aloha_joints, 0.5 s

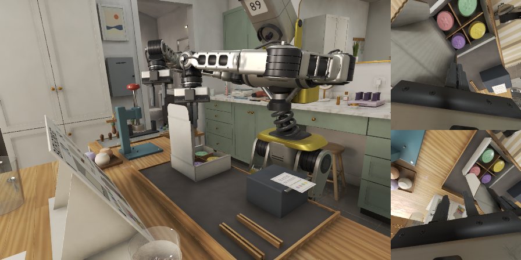R joints 108 48 -94 93 104 -86 -1, 496 -206 253, 15 18 -97, -72 69 2, 32. L joints 95 4 -86 79 85 -101 120, 463 -22 191, 13 14 -98, -71 70 1, 2. Torso joints 446. Base. Camera 862 592 363, -53 -81 -25, -82 56 -6
[1.664, 0.067, -1.503, 1.380, 1.487, -1.763, 2.091, 0.02, 1.890, 0.845, -1.632, 1.629, 1.812, -1.494, -0.011, 0.29, 0.446, 0.000, 0.000, 0.000]

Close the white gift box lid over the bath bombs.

[1.671, -0.037, -1.514, 1.168, 1.513, -1.800, 2.390, 0.00, 1.802, 0.635, -1.527, 1.275, 1.922, -1.616, -0.867, 0.29, 0.444, 0.000, 0.000, 0.000]
